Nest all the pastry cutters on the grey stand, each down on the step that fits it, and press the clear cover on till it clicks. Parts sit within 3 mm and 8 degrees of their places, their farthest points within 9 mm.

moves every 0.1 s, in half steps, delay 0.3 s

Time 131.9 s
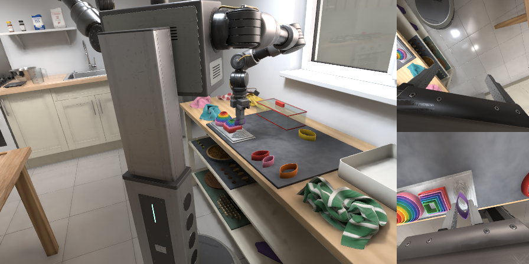C524 R545622544500600500533500406025e594525522 L388525598500600500408500539110e356445544

R500514500
R500528500
R502536500
R502536500
R500530498
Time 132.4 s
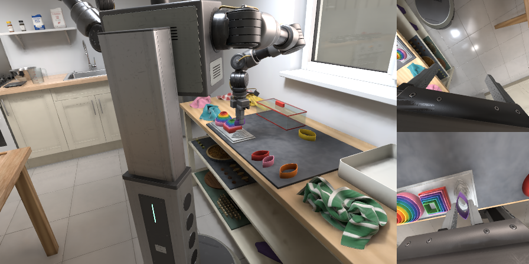C524 R545623544500600500533500406025e594525522 L388525598500600500408500539110e356445544

R500522500
R500512500
hold
hold
R500500500500500500510
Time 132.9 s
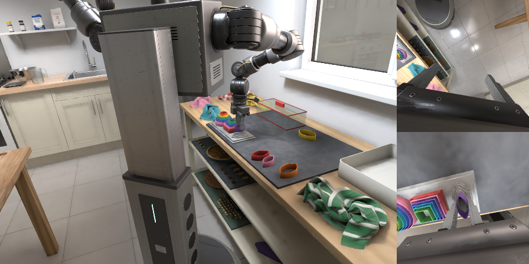C524 R545631544500600500534500406025e593531522 L388525598500600500408500539110e356445544

R500500500500500500505
hold
hold
R500496500
R500480498
R502462496
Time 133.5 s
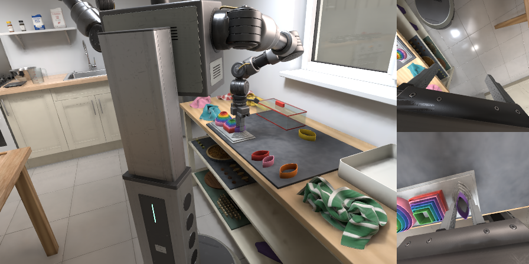C524 R545631544500600500533500406030e593532521 L388525598500600500408500539110e356445544

R504442482498498502500
R510432464498496504511
R515444434496490506500e548460466
R523466408494486510500e558472447
R527490394492484512500e561496431
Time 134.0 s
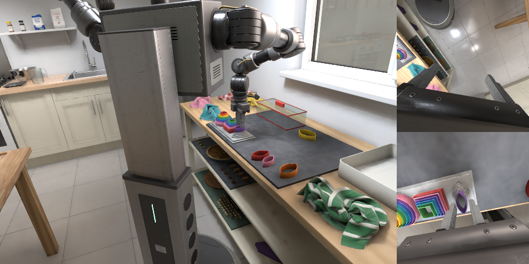C524 R545624542500600500534500406030e595527521 L388525598500600500408500539110e356445544

R527508394494486512500e559512423
R527520392494486510500e553524419
R525526396494486510500
R525528396492484510500
R525530396492484512500
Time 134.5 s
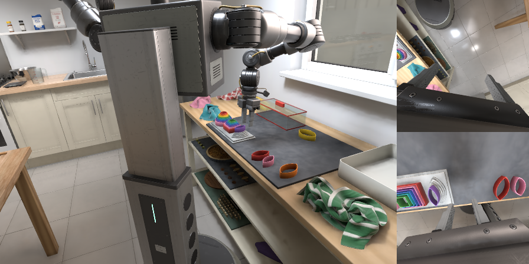C524 R550617520492600495544499410041e609523507 L388525598500600500408500539110e356445544

R525532396494484512500
R527534396494486510500
R525534404494488510500
R521534416496488508500
R515530440496490506500e509508444
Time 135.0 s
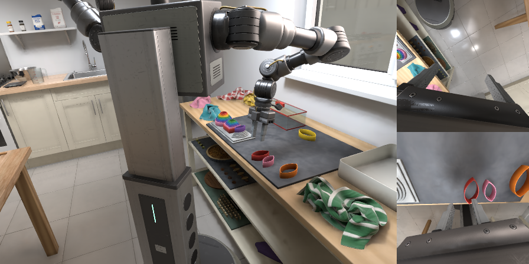C524 R557624494484598488556499417041e620530483 L388525598500600500408500539110e356445544

R510524462e504504472
R504514484498498502500
hold
hold
R500500500
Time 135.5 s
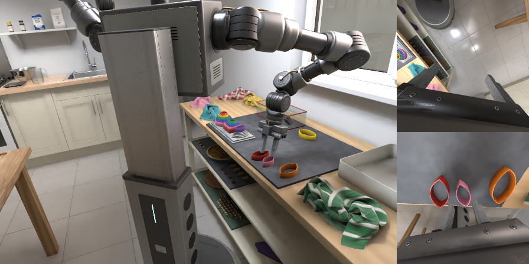C524 R562632475479596483563500422041e624533465 L388525597500600500408500539110e356445544

hold
R500510500502498500500
R500528500502496500500
R500538498
R500538500500498500500
R500528500
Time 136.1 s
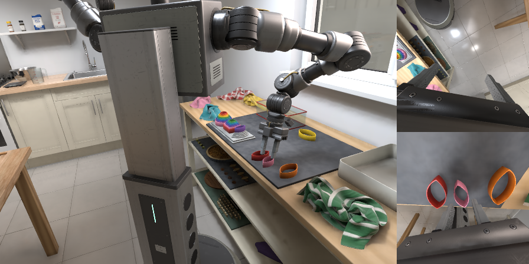C524 R562634475479596483564500423041e624533465 L388525598500600500408500539110e356445544

R500514500
hold
hold
R500500500500500500489
hold
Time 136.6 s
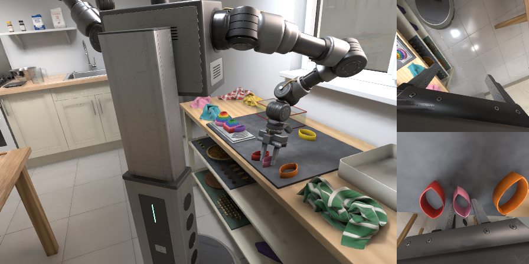C524 R562641475479596482565500424041e622538466 L388525598500600500408500539110e356445544

hold
hold
hold
hold
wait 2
R500492500500500500494
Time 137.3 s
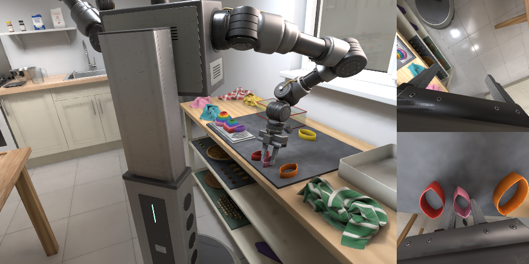C524 R562641475479596482565500424034e622538466 L388525598500600500408500539110e356445544

R500480500
R498460506
R496436514500502500500
R490422532500504500500
R485420556500508500500
R477432580498512500500e493458578
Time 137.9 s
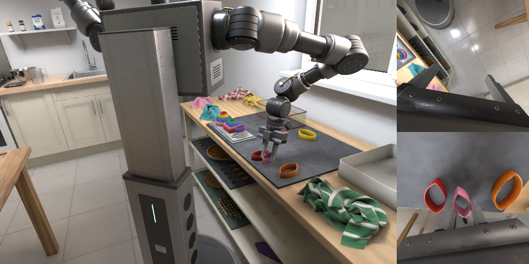C524 R562636475479596482565500424034e623536465 L388525598500600500408500539110e356445544

R473450596498516500500
R471468608500516500500
R469484610500516500500
R469494610500516500500
R469500610500518500500
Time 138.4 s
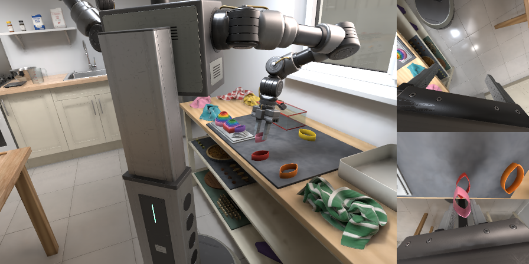C524 R557619493477596484557500418034e623526479 L388525598500600500408500539110e356445544

R469502610502518500500e459500574
R469504612502518500500e455498574
R471508608500516500500
R471510602500516500500
R477512582502514500500
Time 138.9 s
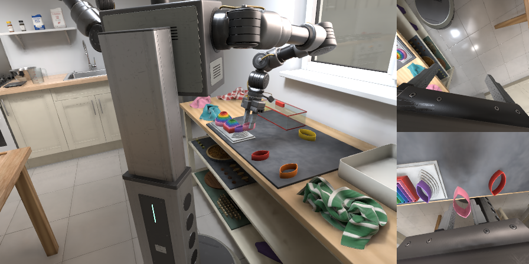C524 R549618521475596488544500410034e614525499 L388525598500600500408500539110e356445544

R485516556502508500500
R492514530502504500500
hold
R500502502
hold
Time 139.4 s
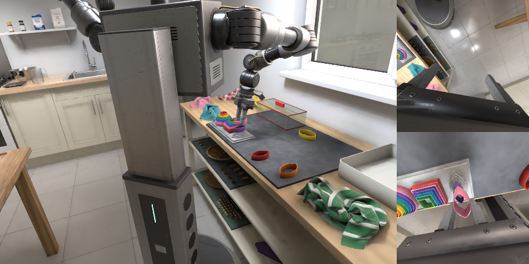C524 R543621542474596490534500406034e603527513 L388525598500600500408500539110e356445544

hold
R500516500
R498534498
R498544498
R500542500
R502534500
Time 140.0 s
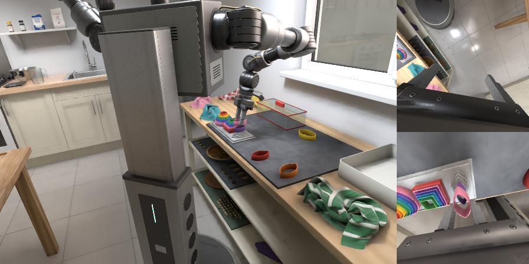C524 R543623543474596491534500406034e602528514 L388525598500600500408500539110e356445544

R500526498
R500514500
R500506500
hold
hold
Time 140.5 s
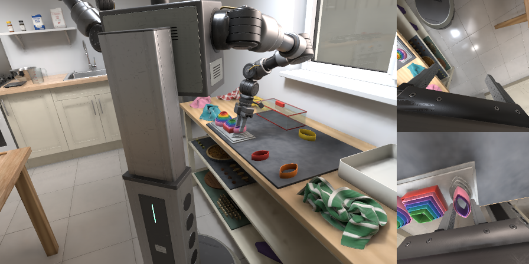C524 R543632543474596491534500406034e600534514 L388525598500600500408500539110e356445544

R500502500500500500510
R500500500500500500505
hold
hold
R500490498
R500472498
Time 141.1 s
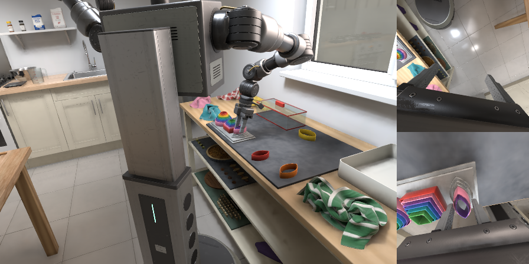C524 R543633543474596491534500406039e599535514 L388525598500600500408500539110e356445544

R502448494e514462500
R504426486500502500500e524448492
R512422462500502500518e536448476
R519436432498504500500
R525466408
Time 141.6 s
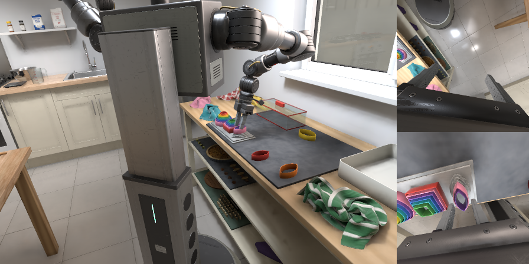C524 R543626542474596491534501406039e601531514 L388525598500600500408500539110e356445544

R529496398500504500500
R529522394500504502500
R527534398498506502500
R527542400
R527544402500504500500e529524416
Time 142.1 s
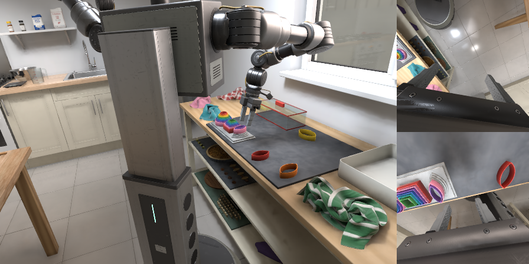C524 R548616522474596492531501405057e612524501 L388525598500600500408500539110e356445544

R527546406500504500500
R525546412500504500500
R519542430
R514534452500502500500
R508524476
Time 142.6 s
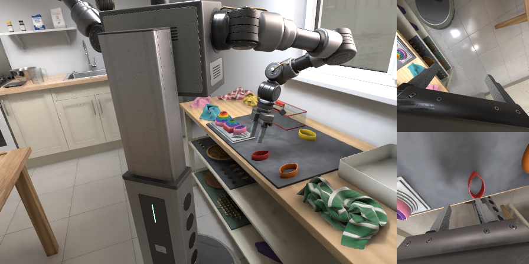C524 R555627498473596493527500404057e621531479 L388525598500600500408500539110e356446544

hold
hold
hold
hold
R500518502
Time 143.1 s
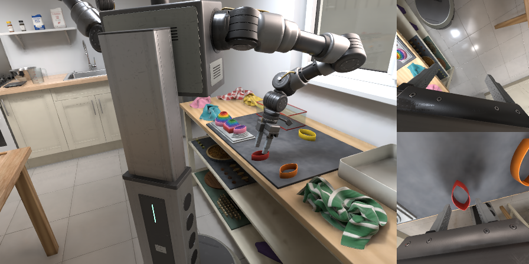C524 R558633489473596493526500403057e623535468 L388525598500600500408500539110e356445544

R498534502500502500500
R498540502
R500534502
R500520500
R500508500
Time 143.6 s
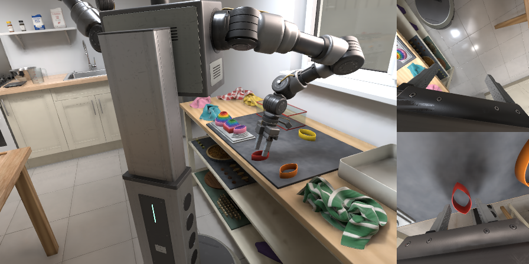C524 R557638489473596493525500403057e622537469 L388525598500600500408500539110e356446544

hold
R500500500500500500482
hold
hold
hold
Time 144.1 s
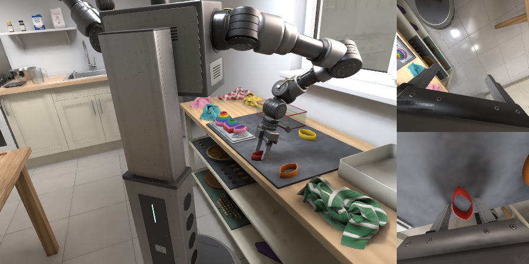C524 R558641489473596493525500403057e621540469 L388525598500600500408500539110e356445544

R500498500
R500488502500500500495
R498476510
R492462534500498500500
R485454560500496500500
R477454584e483474586
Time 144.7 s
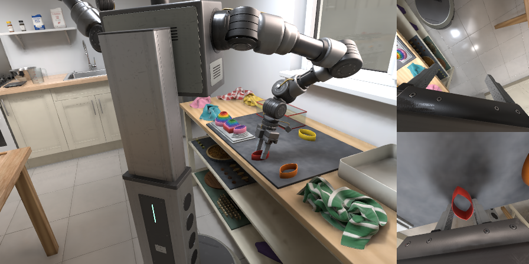C524 R558640490473596493525500403043e621539469 L388525598500600500408500539110e356446544

R473458600500496500500
R473462606500494500500
R473464606500494500500
R475468606500494500500
R475470604
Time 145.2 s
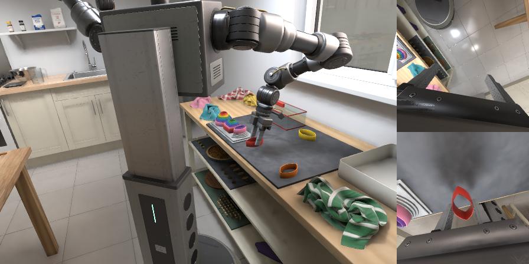C524 R553630506473596493527500404043e619533484 L388525598500600500408500539110e356445544

R475474602500496500500
R475482594500496498500e453478572
R481494572
R488504546502498500500
R496504520
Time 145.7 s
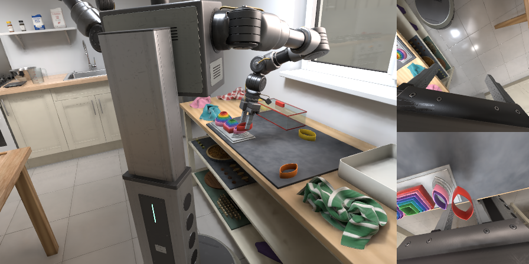C524 R547622532473596491532500405043e609529505 L388525598500600500408500539110e356445544

R500502506
R500500500500500500500
hold
R500500500
R500510500
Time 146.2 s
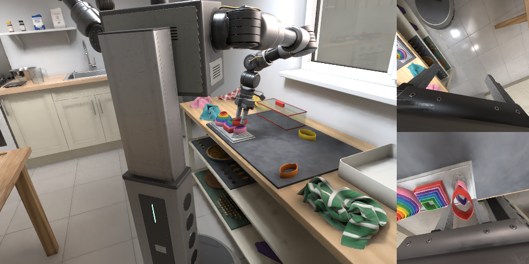C524 R544622543474596491533500406043e603527513 L388525598500600500408500539110e356445544

R502528500498500500500
R500544498
R500548500498500500500
R500544500
R500534500
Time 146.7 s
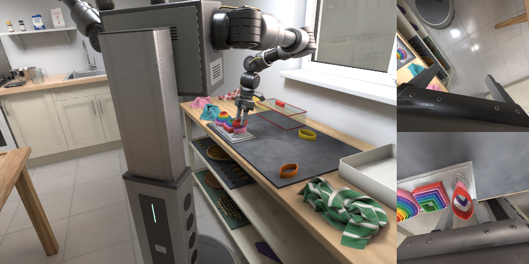C524 R544624543474596490533500406043e602529514 L388525598500600500408500539110e356445544

R500524498
hold
hold
hold
hold
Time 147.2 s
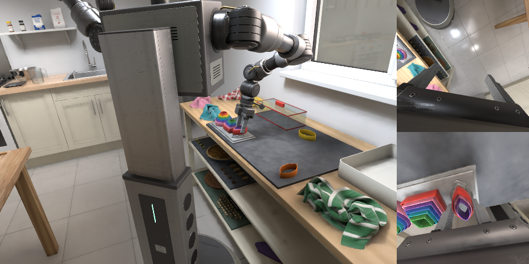C524 R544634543474596489534499406043e599535514 L388525598500600500408500539110e356445544

R500500500500500500510
R500500500500500500505
hold
hold
hold
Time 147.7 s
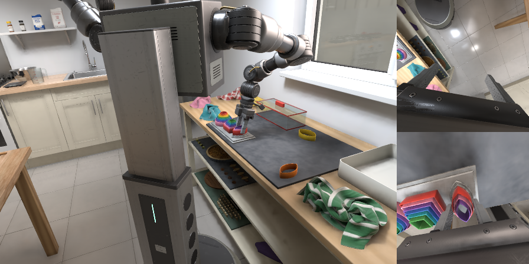C524 R544634543474596490534499406052e599535514 L388525598500600500408500539110e356445544

hold
R500490500
R500472500
R504446494
R506424482
R514418462500496500500e538444476
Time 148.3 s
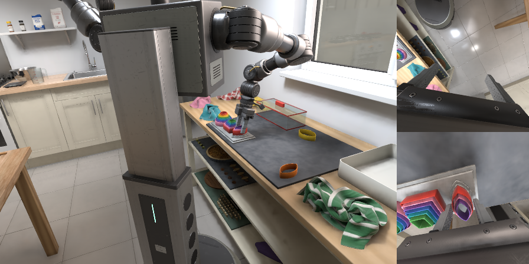C524 R544633543474596490533499406048e599535514 L388525598500600500408500539110e356445544

R525430436500494500500e548448458
R535452412500494500519
R539478398500492500500
R541498392498492500500
R539512394498492500500
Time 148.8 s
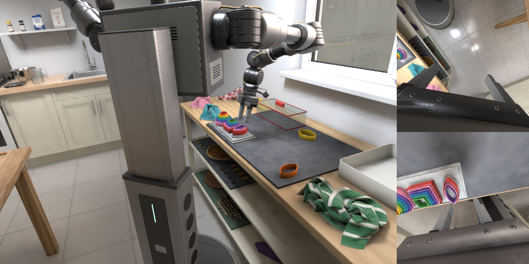C524 R548616534475596490536499407048e607524509 L388525598500600500408500539110e356445544

R539522396500492500500
R539526396500490502500
R539526396500490502500
R541526394500492500500e527504400
R541526396500492500500e521500400
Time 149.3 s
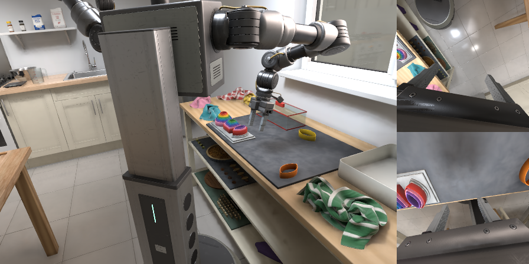C524 R558617508475596488542500409067e620524488 L388525598500600500408500539110e356445544

R539526396500492500500
R539526396500492500500
R539528396500492500500
R539530402500492500500
R535532408500494500500
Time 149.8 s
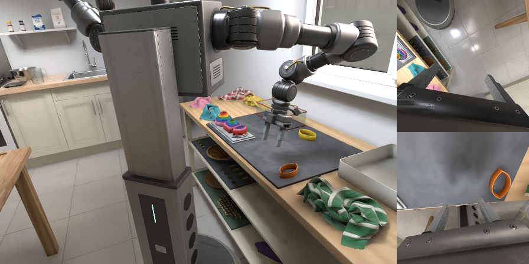C524 R568624481476596487549500413067e626525461 L388525598500600500408500539110e356445544

R527530426500494498500
R520528450500496498500
R512520474
hold
hold
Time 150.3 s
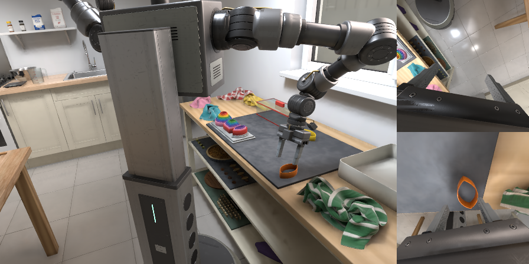C524 R577631458477596485554500416067e626524437 L388525597500600500408500539110e356445544

hold
hold
R498518498500498500500
R496534496
R498540498500498502500
R500534500
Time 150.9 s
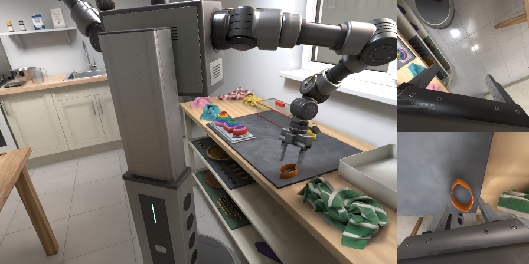C524 R578633456477596485554500416067e626524435 L388525598500600500408500539110e356445544

R500522500
hold
hold
R500498500500500498482
hold
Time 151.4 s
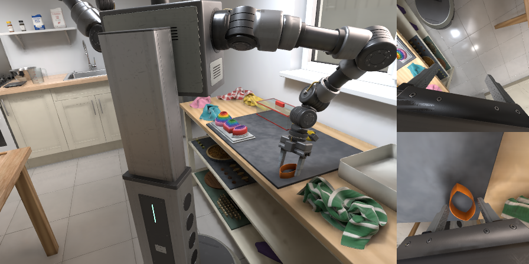C524 R577641456476596485556500417067e625528439 L388525598500600500408500539110e356445544

R500500500500500500500
R500502500500500500495
R500500500
R498490504
R496476512e504486504
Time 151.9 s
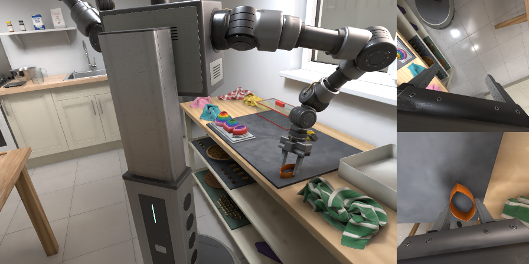C524 R577641456477596485556500417052e625528439 L388525598500600500408500539110e356445544

R486466536500502500500e506488522
R477462564500506500500e506496546
R467464586500508500500e503506576
R461468600500508500500
R459474606500508502500
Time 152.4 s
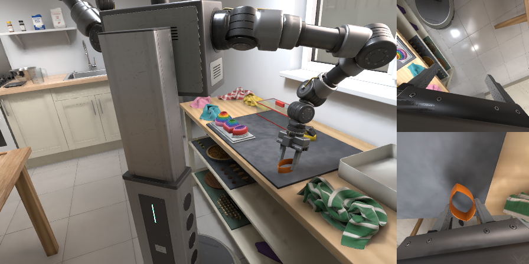C524 R575636461477596485555500416052e626527440 L388525597500600500408500539110e356445544

R459476608500508502500
R459478608500508500500
R459480608500508500500
R459480608500508500500
R461480606500508500500
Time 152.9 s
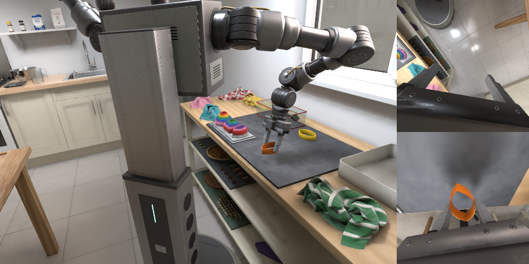C524 R566629486475596487548501412052e625529463 L388525598500600500408500539110e356445544

R459480608500510500500e465488598
R459480608500510500500
R459480608500508500500
R459484606500508500500
R461488602502508500500
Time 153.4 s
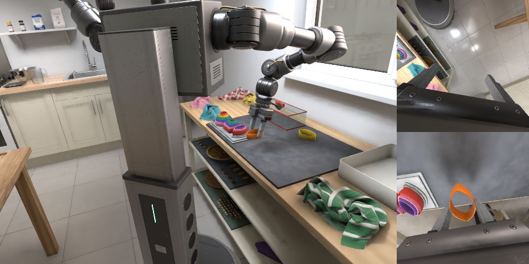C524 R555624514475596489541500409052e618529489 L388525598500600500408500539110e356445544

R465492594502508500500
R475500570502506500500
R484506544
R492508520500502500500
hold
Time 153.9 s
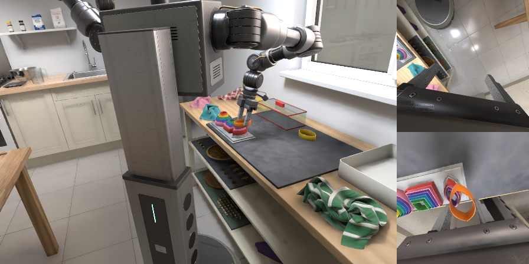C524 R545621539474596490535500406052e606527509 L388525598500600500408500539110e356445544

R500500500
hold
hold
R500516500
R500534500
R500542500
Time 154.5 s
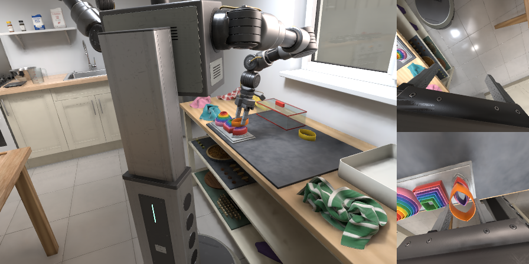C524 R544622543474596491534500406052e603528513 L388525598500600500408500539110e356445544

R500540500
R500538500
R500536498
R500530498e492510504
R500522500e494508502
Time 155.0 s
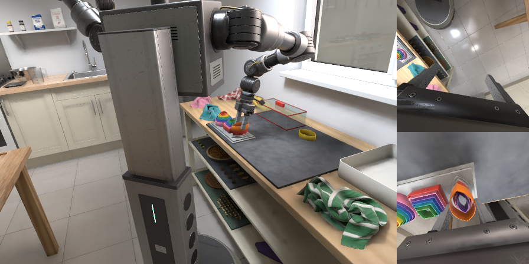C524 R544629543474596490534500406052e601533513 L388525598500600500408500539110e356445544

hold
R500504500
hold
hold
R500500498500500500510
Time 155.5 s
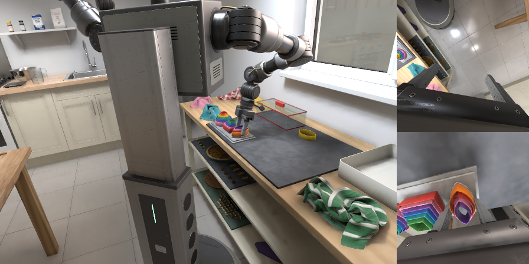C524 R544636543474596491534500406052e599536513 L388525598500600500408500539110e356445544

R500500498500500500506
R500500500
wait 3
R500490500
R502472500
R512458498500508498500
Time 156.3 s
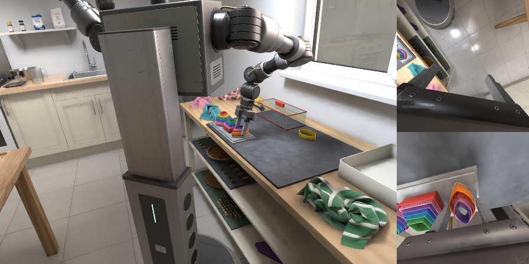C524 R544636543474596491534500406058e599536513 L388525598500600500408500539110e356445544

R528452496498520496500
R546458494498530494500
R564470493498536494500
R574484489496538494518
R582492489496538494500
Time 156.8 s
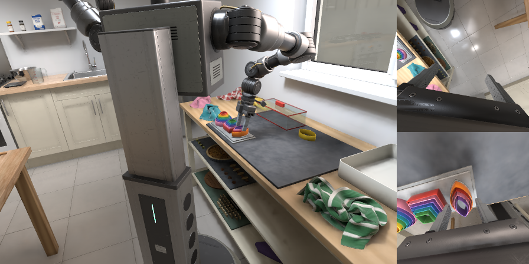C524 R546629543475596492528499404058e603532511 L388525598500600500408500539110e356445544

R586498489496538494500e534484456
R590502489496538492500
R586504489496538492500
R574506489498536492500
R562506489498538494500
